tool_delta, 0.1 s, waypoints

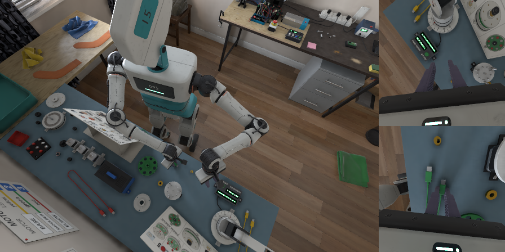R -82 1084 237, 2 100 -2, -61 0 -79, 15. L 122 880 100, 14 97 -22, -85 0 -52, 36. Base. Camera 1100, 1 91 42, 100 -1 0

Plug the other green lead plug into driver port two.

R493512467500500510485 L495501503 B500500500
